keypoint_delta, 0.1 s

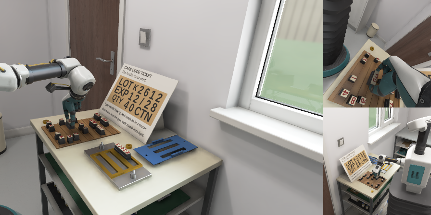R -339 390 846, 0 100 0, -64 0 77, 29, tips 15 16 124, 15 74 126, 6 45 64, -10 42 57, -22 42 52. Base. Camera 458, 4 33 94, 99 -11 0

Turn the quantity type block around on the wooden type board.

R499520499489501513506501488t500508499i501492499m500500500r500500500l501500500 B500500500
